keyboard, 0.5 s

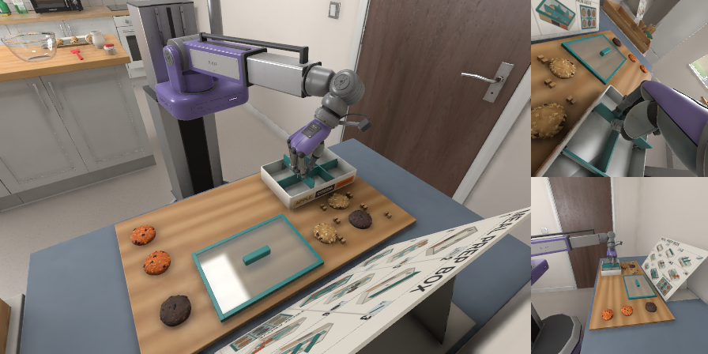R 100 438 561, -3 100 3, -83 -2 -55, 0, tips 14 41 122, 24 55 121, 6 53 122, -8 29 64, -17 31 57. Base. Camera 511, 0 63 78, 100 0 0

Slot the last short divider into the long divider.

> a1 f2 thumb -1 0 0
